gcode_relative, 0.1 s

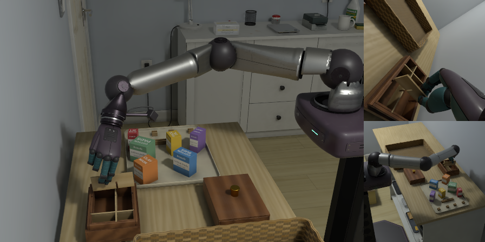R 734 98 111, 32 2 -95, 3 100 3, 0, tips 15 39 124, 23 53 125, 7 54 125, -10 43 56, -22 42 51. Base. Camera 681 1018 725, -15 -88 -45, -99 16 0

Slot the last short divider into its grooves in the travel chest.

G91 G1 X0.0 Y0.0 Z0.0 A0.0 B0.0 C0.0 S0.0
